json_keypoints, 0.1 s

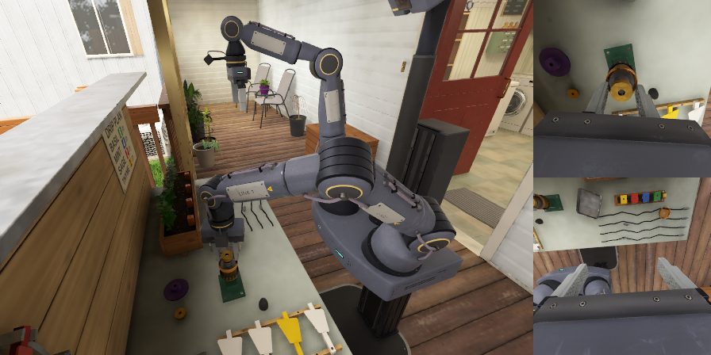R 391 -335 484, 0 0 -100, 0 -100 0, 110. L 534 15 139, 0 0 -100, -96 29 0, 42. Base. Camera 568 536 690, -26 -83 -50, -95 31 -3
{"right": {"points": [391.3, -334.8, 604.1, 391.2, -269.6, 484.2, 391.1, -399.6, 484.0]}, "left": {"points": [534.0, 14.3, 258.5, 504.0, 23.8, 138.6, 563.5, 5.8, 138.4]}, "base": [0.0, 0.0, 0.000]}

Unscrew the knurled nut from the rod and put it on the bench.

{"right": {"points": [391.1, -334.8, 604.1, 391.1, -269.7, 484.2, 391.1, -399.7, 484.1]}, "left": {"points": [534.0, 13.7, 257.8, 511.3, 35.7, 137.9, 556.4, -7.2, 137.7]}}
